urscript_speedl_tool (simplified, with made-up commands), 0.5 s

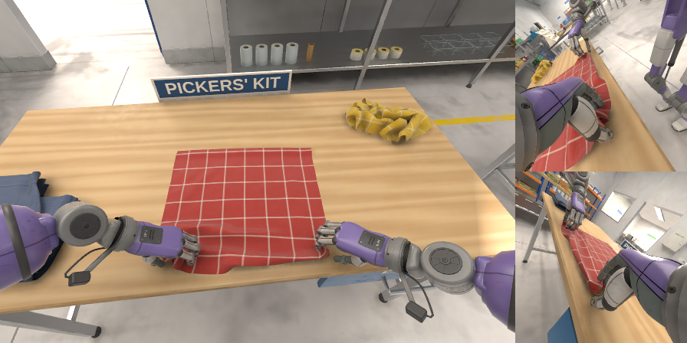R 166 556 201, -28 94 19, -77 -34 54, 36, tips 15 21 124, 21 72 125, 4 72 125, -12 72 122. L -189 567 181, 1 100 0, -99 1 -13, 51, tips 15 -14 124, 21 -80 125, 4 -81 126, -12 -80 122. Base. Head -5 52. Camera 1383, 0 79 62, 100 0 0

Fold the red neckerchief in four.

right: speedl(in_tool([0.000, -0.010, -0.005, 0.00, 0.00, 0.00]), a=5)
right: rq_move(160)
right: set_thumb([0.000, 0.000, 0.000])
right: set_index([0.000, 0.000, 0.000])
right: set_middle([0.000, 0.000, 0.000])
right: set_ring([0.000, 0.000, 0.000])
left: speedl(in_tool([0.001, 0.013, 0.000, 0.00, 0.00, 0.00]), a=5)
left: rq_move(121)
left: set_thumb([0.000, 0.000, 0.000])
left: set_index([0.000, 0.000, 0.000])
left: set_middle([0.000, 0.002, 0.000])
left: set_ring([0.000, 0.000, 0.000])
set_base([0.000, 0.000, 0.000])
set_head([0.00, 0.00])
